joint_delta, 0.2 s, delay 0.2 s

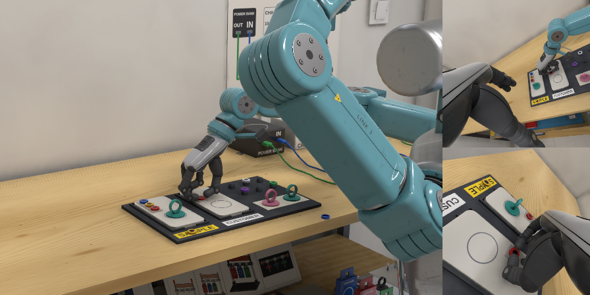R joints 114 16 -87 72 100 -58 -12, 643 19 864, 1 1 -100, 41 91 1, 5, tips 18 33 106, 18 60 108, 7 44 63. L joints 163 32 -74 104 112 -110 78, 392 115 1167, 0 0 -100, -100 0 0, 96, tips 15 12 123, 21 -106 124, 4 -106 125. Torso joints 112. Base. Camera -90 1168 1373, 49 -83 -28, -86 -52 2

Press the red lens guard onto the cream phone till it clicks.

R498499498500499498501498t500500501i500499500m500500500 L501500500498500499499500 B500500500
